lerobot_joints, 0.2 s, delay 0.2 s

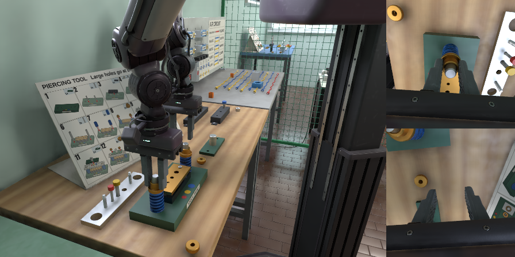R joints 78 44 -124 115 -53 -25 97, 311 -179 90, 0 0 -100, 85 -52 0, 42. L joints 80 20 -119 93 -58 -11 41, 407 72 97, 0 0 -100, 85 -53 0, 23. Torso joints 890. Base. Camera 422 571 427, -17 -90 -39, -98 19 0
{"right_j1.pos": 77.8, "right_j2.pos": 43.8, "right_j3.pos": -124.4, "right_j4.pos": 114.9, "right_j5.pos": -52.9, "right_j6.pos": -25.2, "right_j7.pos": 96.8, "right_grip.pos": 39, "left_j1.pos": 80.4, "left_j2.pos": 19.5, "left_j3.pos": -119.4, "left_j4.pos": 93.0, "left_j5.pos": -57.9, "left_j6.pos": -10.9, "left_j7.pos": 41.0, "left_grip.pos": 21, "t1.pos": 890.4, "forward.pos": 0.0, "left.pos": 0.0, "turn_left.pos": 0.0}

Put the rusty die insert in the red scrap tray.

{"right_j1.pos": 77.8, "right_j2.pos": 43.9, "right_j3.pos": -124.4, "right_j4.pos": 115.0, "right_j5.pos": -53.0, "right_j6.pos": -25.2, "right_j7.pos": 96.9, "right_grip.pos": 39, "left_j1.pos": 80.3, "left_j2.pos": 19.7, "left_j3.pos": -119.5, "left_j4.pos": 93.1, "left_j5.pos": -57.7, "left_j6.pos": -11.1, "left_j7.pos": 41.0, "left_grip.pos": 35, "t1.pos": 890.3, "forward.pos": -0.1, "left.pos": 0.0, "turn_left.pos": 0.0}
